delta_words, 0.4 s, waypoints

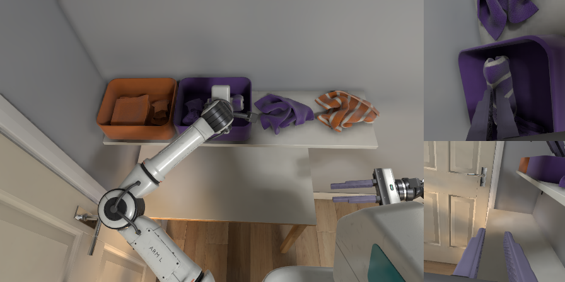R 318 894 324, -97 24 7, 7 0 100, 32. L -21 730 580, 5 70 72, -5 72 -70, 7. Base. Camera 1923, -7 86 51, 100 8 0

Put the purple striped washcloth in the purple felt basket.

R up 1 tipright 1 L down 25 near 25 tipnear 12 tipleft 1 close 1 B499500500
